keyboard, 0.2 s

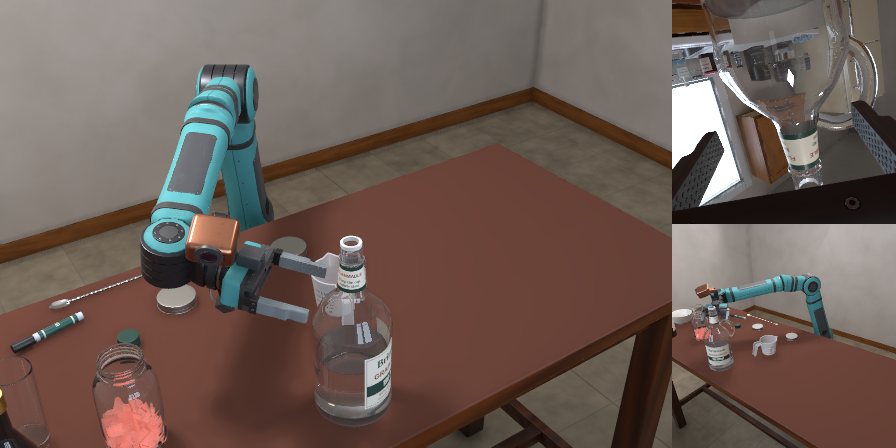R -54 746 990, 96 17 -22, 22 2 98, 104. Camera 1892, -1 53 84, 100 2 0

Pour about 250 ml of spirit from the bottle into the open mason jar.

> d17 f4
